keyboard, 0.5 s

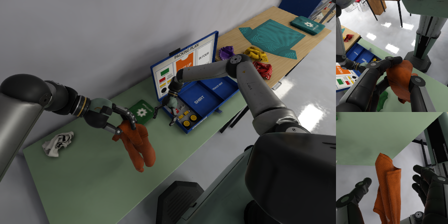R -6 794 432, -33 57 -75, 91 -1 -41, 92, tips 0 -56 145, 23 54 147, 0 54 147, -23 54 147. L -115 468 237, 74 67 2, -27 33 -90, 0, tips 0 1 142, 23 12 140, 0 -11 150, -23 12 140. Base. Camera 1053, 2 85 52, 100 -3 0

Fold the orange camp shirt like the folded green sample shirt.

R> a1 s2 x2 thumb 0 3 0 index 0 -2 0 middle 0 -2 0 ring 0 -2 0 L> e1
